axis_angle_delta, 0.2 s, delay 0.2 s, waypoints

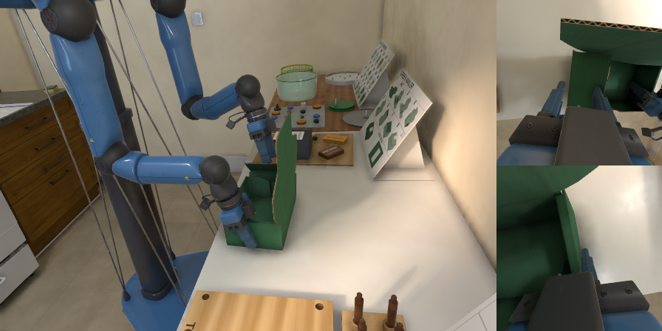R 460 -223 823, 32 2 -95, 8 -100 0, 13. L 443 33 941, 27 -18 -95, 2 -98 19, 54. Base. Camera 753 -875 1426, -35 81 -47, 94 33 -11

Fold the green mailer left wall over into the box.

right position: 0.0 0.1 -0.1; rotation: 0.43 -0.65 -0.63 0.5; gripper: 0.4
left position: 0.1 -2.5 -0.7; rotation: 0.93 -0.26 0.25 5.0; gripper: 7.3
base: 0.0 0.0 0.0
